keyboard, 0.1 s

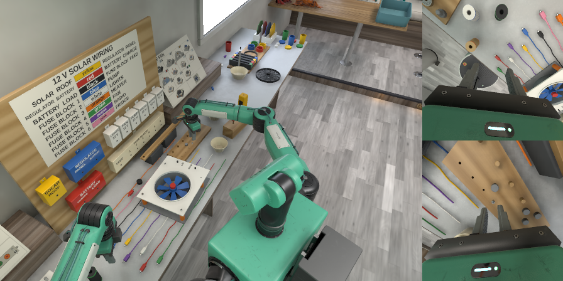R -93 1083 1130, 0 100 0, -53 0 85, 21. L -312 907 407, 0 100 -1, -11 1 99, 56. Base. Camera 1160, 1 70 71, 100 -1 0

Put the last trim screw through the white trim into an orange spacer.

R> a1 f6
